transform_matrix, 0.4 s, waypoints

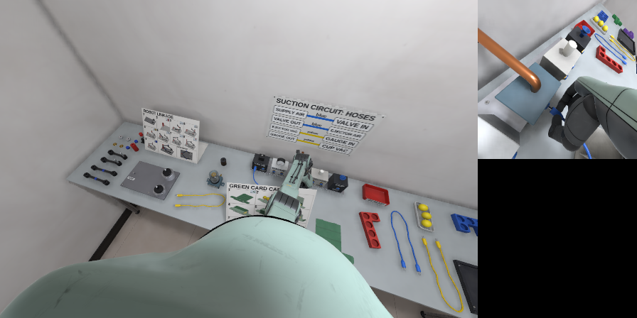R 676 -131 49, -3 35 -94, 9 -93 -35, 0, tips 23 42 128, 25 68 130, 8 54 76, -14 52 67. Base. Head 20 55. Camera 98 25 993, 54 20 -82, 35 -94 0
matrix: 0.996 0.086 -0.030 0.676 0.091 -0.934 0.347 -0.131 0.002 -0.348 -0.937 0.049; gripper: 0.000; thumb: 0.023 0.042 0.128; index: 0.025 0.068 0.130; middle: 0.008 0.054 0.076; ring: -0.014 0.052 0.067
base: 0.000 0.000 0.000
head: 0.353 0.953

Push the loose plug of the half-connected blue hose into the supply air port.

matrix: 0.996 0.088 -0.028 0.682 0.092 -0.934 0.346 -0.131 0.005 -0.347 -0.938 0.050; thumb: 0.025 0.062 0.119; index: 0.030 0.047 0.114; middle: 0.008 0.053 0.076; ring: -0.014 0.052 0.068
